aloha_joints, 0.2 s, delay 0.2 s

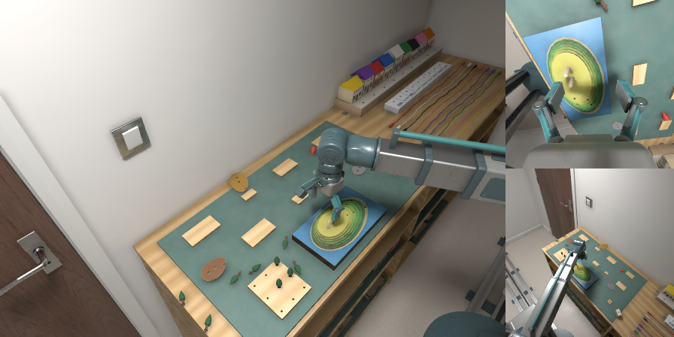R joints -28 92 78 77 0 -91 -52, 597 292 947, 2 1 -100, 99 -17 2, 85. Torso joints 659. Base. Camera 247 843 1696, 56 -47 -68, -69 -72 -7
[-0.492, 1.613, 0.078, 0.077, -0.005, -1.590, -0.907, 0.89, 0.659, 0.000, 0.000, 0.000]

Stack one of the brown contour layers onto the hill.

[-0.439, 1.624, 0.124, 0.123, -0.027, -1.533, -0.332, 0.85, 0.659, 0.000, 0.000, 0.000]
